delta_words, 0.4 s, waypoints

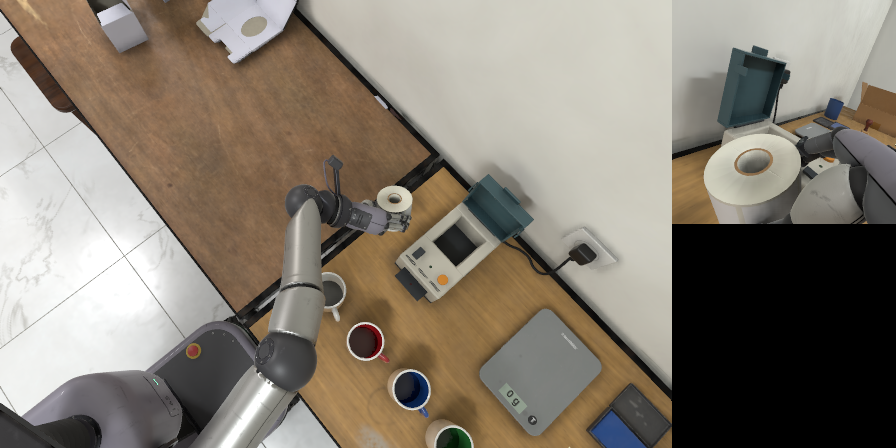R 122 900 281, 52 78 35, 78 -27 -56, 62, tips 12 3 105, 19 79 107, 5 75 105, -8 36 47. Camera 1018, 1 96 27, 100 -1 0

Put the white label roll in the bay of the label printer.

R right 23 up 40 near 10 tipnear 22 ccw 13 tipright 2 close 14t502529497i500491502m500483497r500500500
